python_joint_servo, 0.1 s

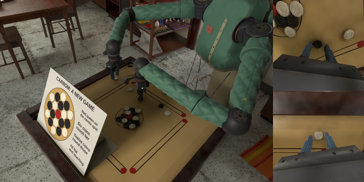R joints 79 35 -84 99 -100 90 -64, 795 -97 27, 0 0 -100, -81 -59 0, 42. L joints 68 42 -72 111 75 -98 47, 720 141 28, 0 0 -100, -32 -95 0, 42. Torso joints 460. Base. Camera 1083 918 819, -30 -69 -66, -92 38 2
right.servo_j([1.376, 0.616, -1.470, 1.721, -1.738, 1.575, -1.109])
right.gripper.move(0.042)
left.servo_j([1.187, 0.729, -1.258, 1.933, 1.308, -1.709, 0.815])
left.gripper.move(0.042)
torso.move(0.460)
base.move(0.000, 0.000, 0.000)

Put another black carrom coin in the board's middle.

right.gripper.move(0.041)
left.servo_j([1.177, 0.733, -1.262, 1.934, 1.298, -1.700, 0.812])
